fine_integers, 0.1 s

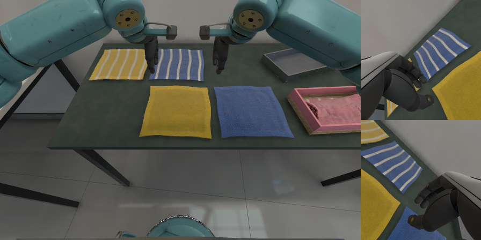R 591 -116 183, 0 0 -100, 100 -1 0, 26, tips 15 26 124, 21 67 125, 4 67 125. L 593 85 183, 0 0 -100, -100 1 0, 26, tips 15 -26 124, 21 -67 125, 4 -67 126. Base. Head 0 55. Camera 184 0 469, 57 0 -82, 0 -100 0
59093,-11553,18260,-22308,-22069,16,2638,1509,2571,12433,2104,6684,12548,408,6733,12543,59315,8454,18265,22078,-22326,-38,2641,1530,-2605,12426,2088,-6748,12498,410,-6743,12558,0,0,0,9,9584

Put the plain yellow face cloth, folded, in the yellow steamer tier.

58693,-11154,17460,-22308,-22070,16,2901,1509,2371,12433,2104,6984,12548,408,7033,12543,58915,8654,17365,22079,-22326,-36,2966,1530,-2305,12426,2088,-7048,12498,410,-7043,12458,-1,11,-1,5,9583
